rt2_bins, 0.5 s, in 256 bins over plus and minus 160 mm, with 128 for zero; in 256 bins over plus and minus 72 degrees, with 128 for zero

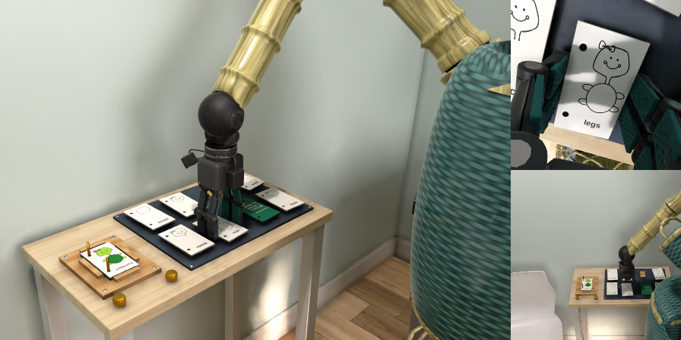R 570 60 24, 1 0 -100, -25 -97 0, 59. Camera 119 872 551, 38 -83 -40, -90 -43 3

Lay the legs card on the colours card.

0 133 136 157 128 128 128 141
